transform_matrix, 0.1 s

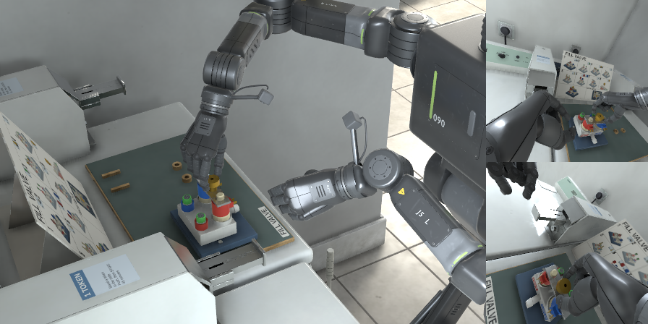R 493 -223 141, -1 -1 -100, 80 60 -1, 22, tips 15 21 125, 15 72 125, 7 44 72, -10 40 63, -22 39 56. L 430 -43 214, 7 -81 -58, -100 -8 0, 6, tips 15 -31 124, 15 -63 126, 6 -43 74, -10 -40 66, -21 -39 59. Base. Camera 1008 991 1141, -35 -73 -59, -89 46 -3
right matrix: -0.597 0.802 -0.009 0.493 0.802 0.597 -0.007 -0.223 0.000 -0.012 -1.000 0.141; gripper: 0.022; thumb: 0.015 0.021 0.125; index: 0.015 0.072 0.125; middle: 0.007 0.044 0.072; ring: -0.010 0.040 0.063; little: -0.022 0.039 0.056
left matrix: 0.046 -0.997 0.065 0.430 -0.576 -0.080 -0.814 -0.043 0.816 0.000 -0.578 0.214; gripper: 0.006; thumb: 0.015 -0.031 0.124; index: 0.015 -0.063 0.126; middle: 0.006 -0.043 0.074; ring: -0.010 -0.040 0.066; little: -0.021 -0.039 0.059
base: 0.000 0.000 0.000

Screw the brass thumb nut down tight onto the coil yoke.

right matrix: -0.858 0.513 -0.002 0.493 0.513 0.858 -0.002 -0.222 0.001 -0.002 -1.000 0.142; middle: 0.007 0.044 0.074; ring: -0.010 0.040 0.065; little: -0.021 0.039 0.058
left matrix: 0.046 -0.997 0.065 0.430 -0.575 -0.080 -0.814 -0.043 0.817 0.000 -0.577 0.214; gripper: 0.007; thumb: 0.016 -0.031 0.124; index: 0.015 -0.062 0.125
